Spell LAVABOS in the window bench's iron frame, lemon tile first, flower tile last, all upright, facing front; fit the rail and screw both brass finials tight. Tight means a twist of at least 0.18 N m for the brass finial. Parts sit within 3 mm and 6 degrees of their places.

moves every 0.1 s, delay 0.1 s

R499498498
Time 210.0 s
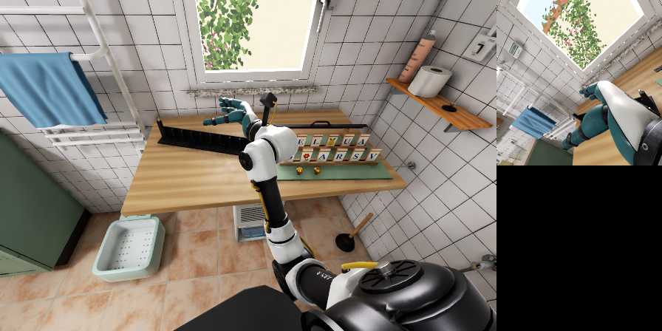C546 R478572373403510524524499597096t515488623i521606624m504606625r487607622l472604602e533629285

hold
Ri501500500r500489501l500498501
Ri502500500m501500500r500458494l502476507
Ri502500500m502500500r502437467l506446496
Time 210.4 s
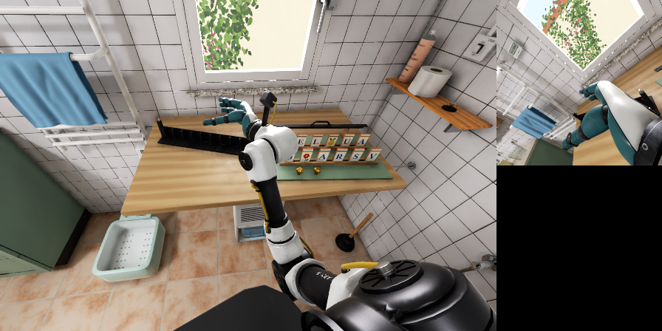C546 R478572372403510524524499597096t515488623i522605624m504606625r487589622l472597606e533629285

Rm502500500r503450448l507439468
Rr502478457l505462455
Rl501489465
Rl500500486
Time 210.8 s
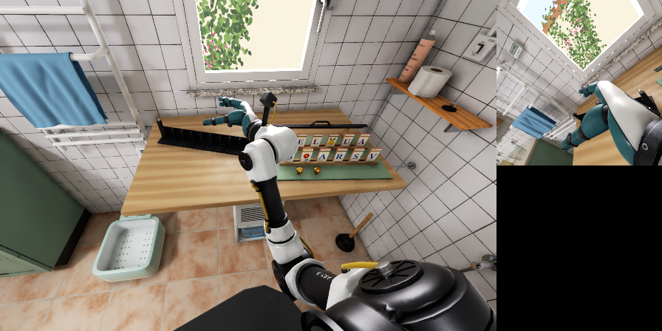C546 R478572372403510524524499597096t515488623i523606624m506606625r490540571l479537566e533629285

R500499499t500501500i500499500m500499500r500501495l500502494
R510501504500499497500t500512501i500485501m500488500
R525505512500498494500
R538507518500496491500t500514501i501487500m500488500
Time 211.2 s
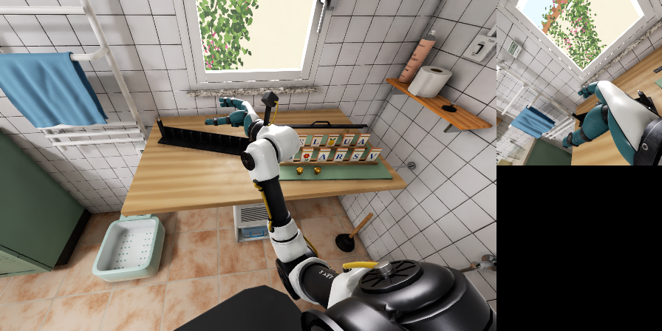C546 R482573375404513523523498597082t515497624i523593626m506597625r490541566l478539560e543627288

R544509521499495489500t500512500i501489500m500488500
R545510522499495488500t500513500i500488500m500488500
R546510523499496488500t500513500i500488500m500488500
R548510524499495488500t500512500i500488500m500488500
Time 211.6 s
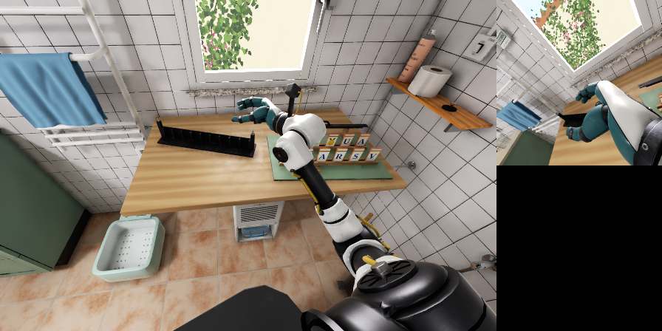C546 R499578383405528517517497599053t515513624i524579625m506582625r490541566l478539560e578612295

R552511525499495487500t500510500i500488500m500488500
R554511525499495486500t500509500i500489500m500488500
R555511523500495486500t500509500i500495500m500493500
R554511521500495486500t500503500i500497500m500495500
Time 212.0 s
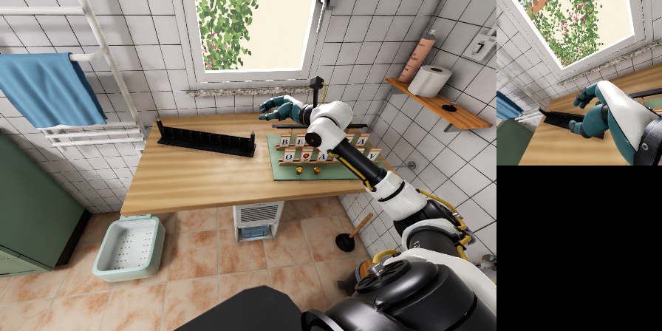C546 R520584393411544510509495600027t515525625i524565625m506568626r490541566l478539560e601586296

R554512519499495486500t500504500m500496500
R554512517499495486500t500504499i500497499m500497499
R555511515499495486500t500502500i500499500m500498500
R555512513499495485500t500505499i499497499m500497499l501500499
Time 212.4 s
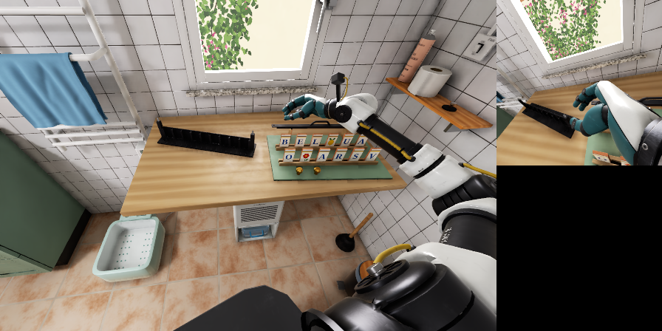C546 R541589401420559504501495600020t515529624i524563625m506564625r490541566l478539560e606571297

R556512511499494485500t500501500i500501500m501500500l501500500
R556513509499494485500m500501500
R556513507499494485500
R556513506499494485500t500499500
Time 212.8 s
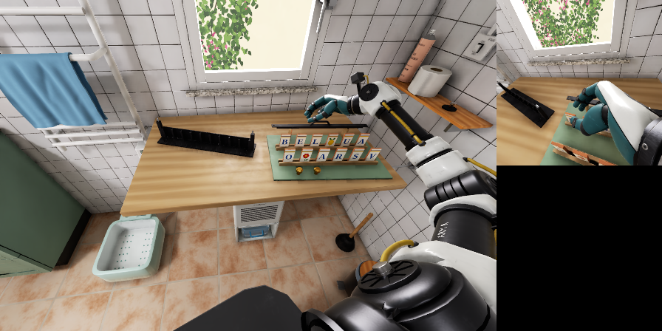C546 R563595405432574498493497600019t515530624i524564625m506564625r490541566l479539560e602574301

R555513506499494486500
R552513506499495486500
R538510503499496489500
R518504500
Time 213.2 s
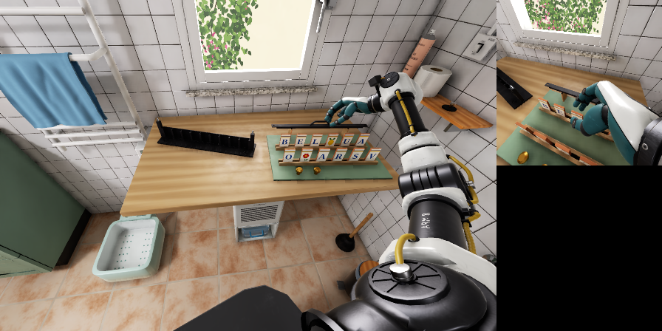C546 R584601408446584492486500599020t515530624i524564625m506564625r490541566l479539560e593576311

R504500498
hold
hold
hold
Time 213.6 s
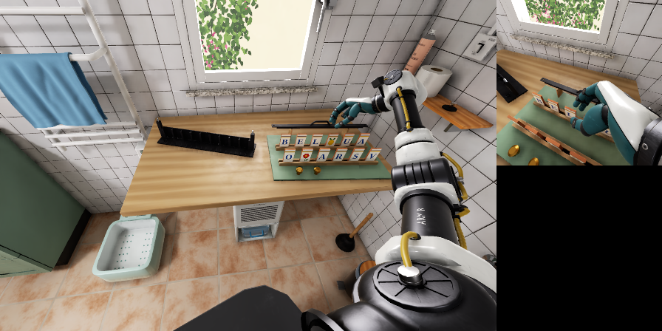C546 R585602408447585492485500599020t515530624i524564625m506564625r490541566l479539560e592575312

hold
R498497497
R498496496
hold
hold
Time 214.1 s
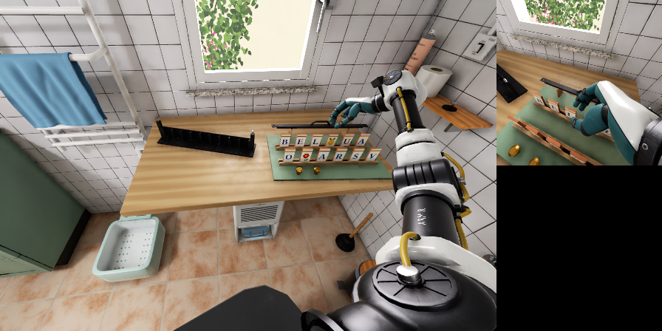C546 R585601407447585492485500599020t515530624i524564625m506564625r490541566l479539560e592575311

hold
B501500499
B508500494
B519501484
B529501475
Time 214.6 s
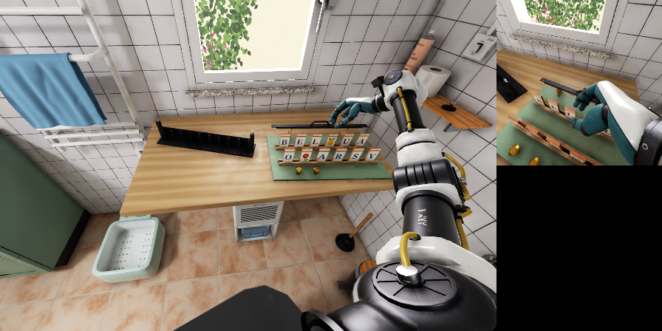C546 R585601408447585492485500599020t515530624i524564625m506564625r490541566l479539560e592575313

R496500502 B534501471
B534500473
B528500478
B515500487
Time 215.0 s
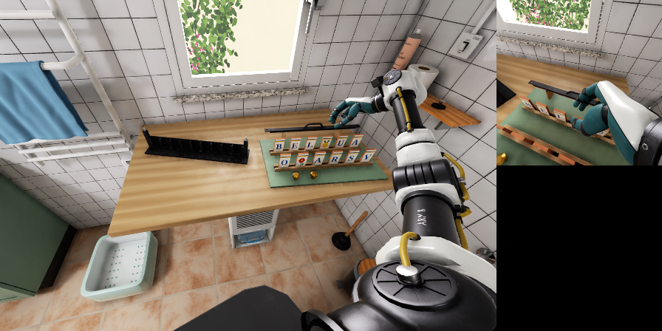C546 R585601407448585492485500599020t515530624i524564625m506564625r490541566l479539560e593575311

hold
hold
hold
hold
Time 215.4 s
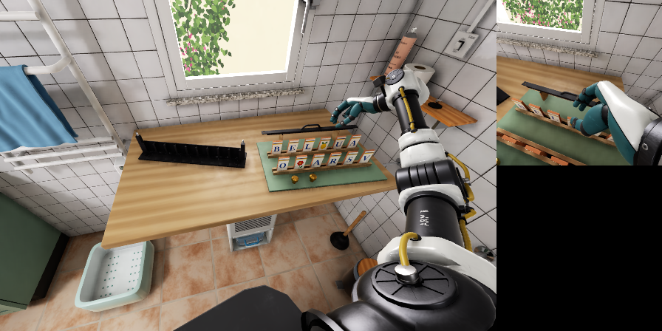C546 R585600407447585492485500599020t515530624i524564625m506564625r490541566l479539560e593575311

hold
hold
hold
hold
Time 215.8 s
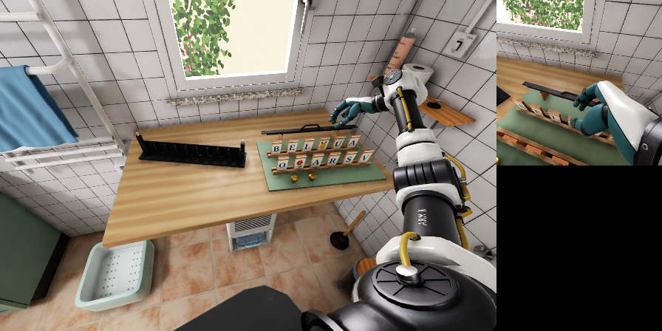C546 R585601407447585492485500599020t515530624i524564625m506564625r490541566l479539560e593575311

R499499497
R497510499
R494523502
R494531503
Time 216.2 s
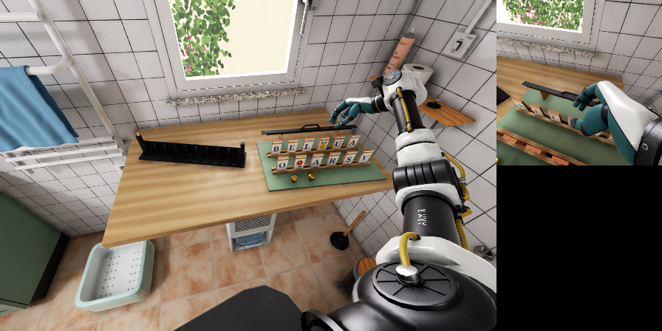C546 R584603408447585492485500599020t515530624i524564625m506564625r490541566l479539560e591577312

R494532503
R496528501
R497523499t500504500i500496500m500496500
R499520498
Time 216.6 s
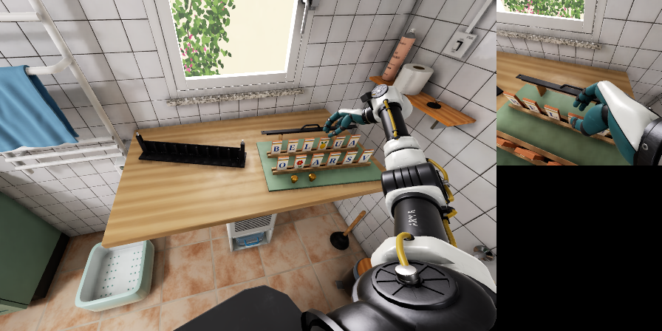C546 R583616409447585492485500599020t515530624i524564625m506564625r490541566l479539560e588580313

R499518498i500496500m500495500
R499512498t500503500i500496500m500495500
Rt500503500i500496500m500495500
Rt500503500i500496500m500495500
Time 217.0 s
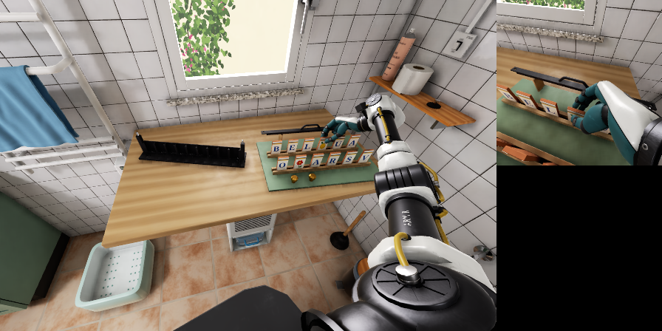C546 R583623410447585492485500599009t515534624i524559625m506558625r490541566l479539560e586582314

Rt500503500i500496500m500495500
Rt500499500i500496500m501500500
Ri500495500
Rt500503499i499499500m500498499
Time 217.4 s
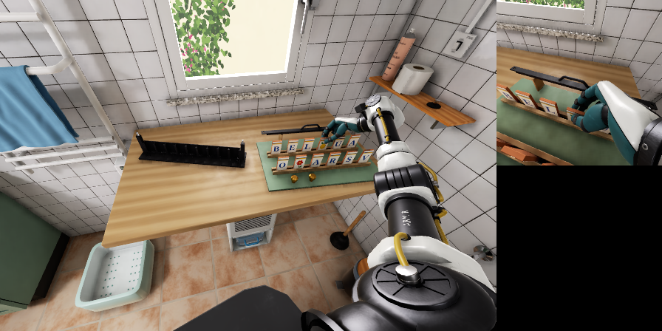C546 R583623410447585492485500599005t515534624i524554626m507555626r490541566l479539560e586582314

Rt501510498i499498499m499495498r500500499l500500499
Rt501515496i498496498m499493497r500500497l500500497
Rt501515495i499494497m499492497
Rt501514495r500500497l501500497
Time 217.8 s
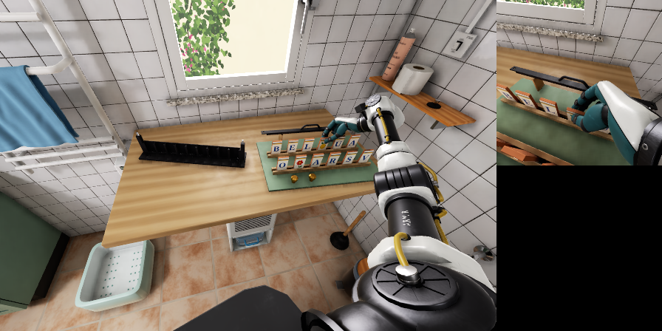C546 R583623410447585492485500599003t515537624i523554626m506555625r490540564l479540558e586582314

Ri499493497r500500497l501501498
Rm500492496l501501498
Rr500500497l500500498
hold
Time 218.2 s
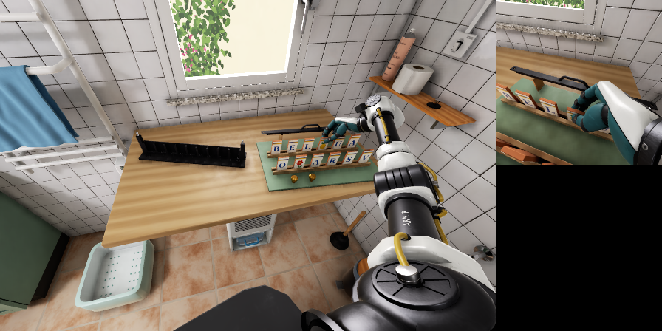C546 R583623410447585492485500599002t515537624i524554625m506554625r490540561l479540555e586582314

Rr500501497l500500498
R498497496
hold
Rr500501498l500501498
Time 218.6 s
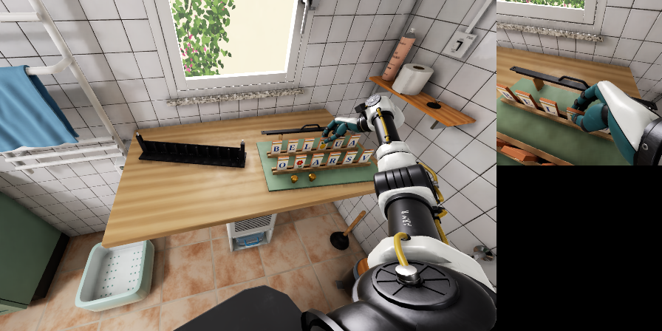C546 R583623409447585492485500599002t515537624i524554625m507554625r490541558l479540553e587582313

hold
hold
R499474497i498494498r499501499
R499451497
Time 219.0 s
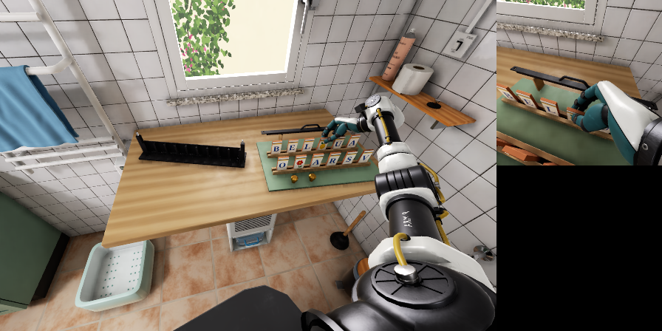C546 R582621409447584492485500599002t515537624i524554625m507554625r490542556l478541551e587582313

R499434497
R494437496
R478449496500501500500
R460466495500502500500
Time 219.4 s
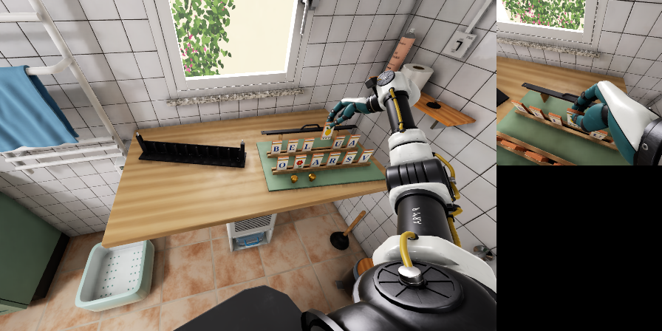C546 R580598409448585493486500599002t515537624i524554625m507554625r490542556l478541551e590576313

R445483495500502500500
R438492495500503500500
R436497495500503500500
R436498495500503501500
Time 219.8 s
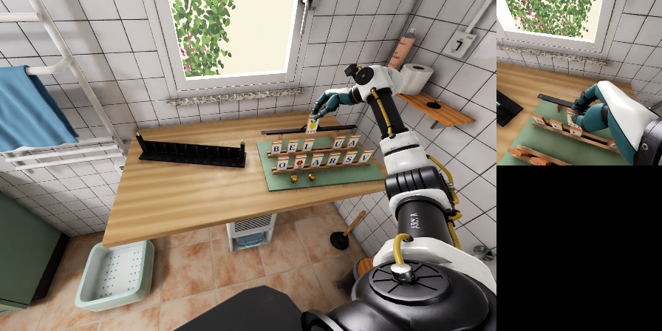C546 R558594408448585494490500599002t515537624i524554625m507554625r490542556l478541551e590583311

R436498495500503501500
R437498495500503501500
R437498495501503500500
R437498495501503500500
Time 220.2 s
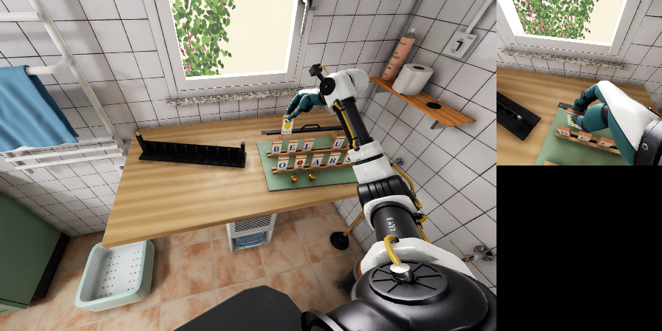C546 R534594406447585497494500600002t515537624i524554625m507554625r490542556l478541551e576593314

R436498495500503500500
R437498495500503500500
R437498495500503500500
R437498495500503500500
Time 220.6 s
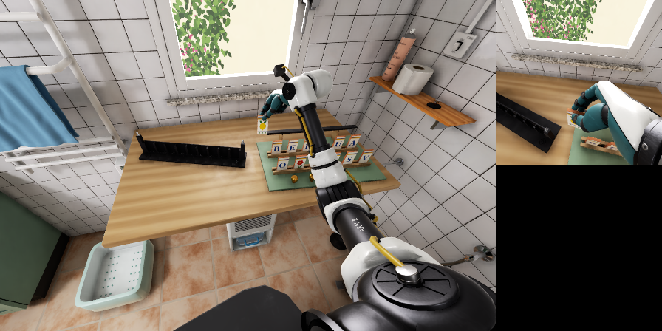C546 R511594405447585499498500600002t515537624i524554625m507554625r490542556l478541551e553602317

R436498495500503500500
R437499495500503500500
R438498495500503500500
R437498495500503500500
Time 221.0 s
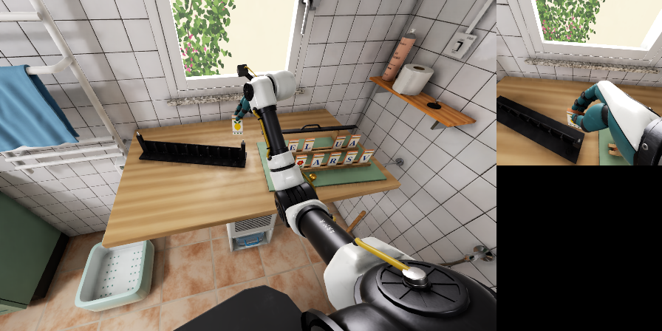C546 R487594403447585501502500600002t515537624i524554625m507554625r490542556l478541551e527603316

R438498495501503499500
R437498495501503500500
R437498495501503500500
R438498495500503500500
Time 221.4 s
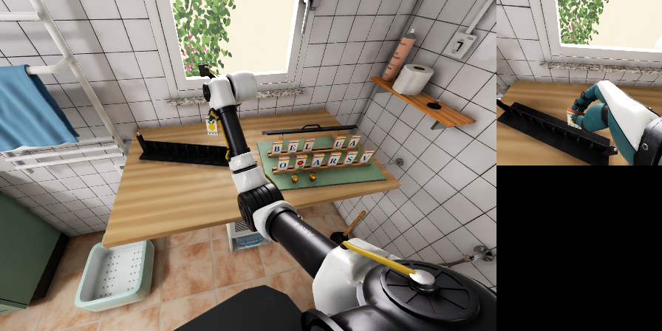C546 R463594402447585503506500600002t515537624i524554625m507554625r490542556l478541551e506598311

R438498495500503500500
R437498495500504500500
R437498495501504500500
R441498495501503500500
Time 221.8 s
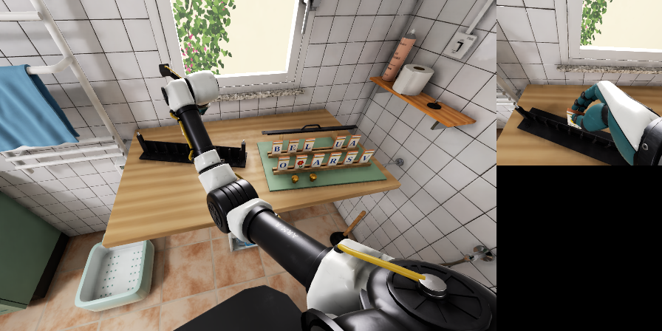C546 R439594400447585505510500599002t515537624i524554625m507554625r490542556l478541551e491589307

R461498496
R482498497
hold
hold
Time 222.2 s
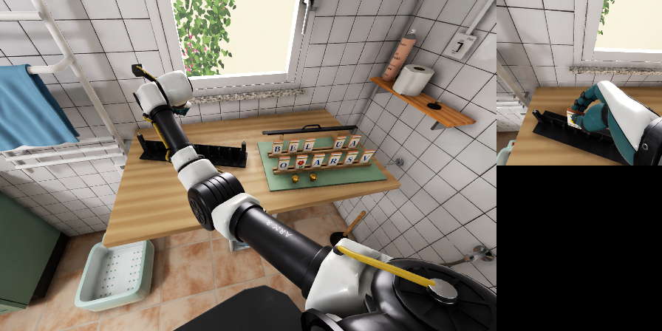C546 R429594399448585506511500599002t515537624i524554625m507554625r490542556l478541551e487584305

hold
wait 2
R500499500500501500500m499491496r500501500
R501499500
hold
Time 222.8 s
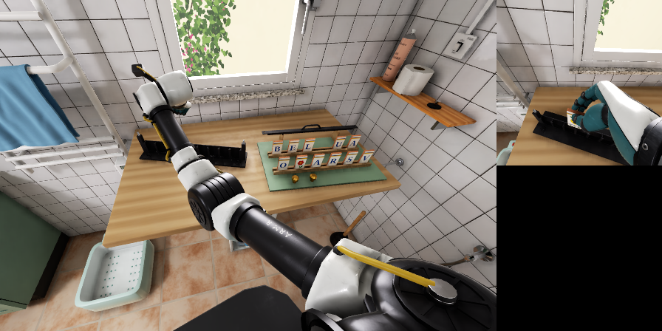C546 R429594400447585507512500599002t515537624i524554625m507554625r490543556l478541551e487584306

hold
hold
B501501500
B505509503
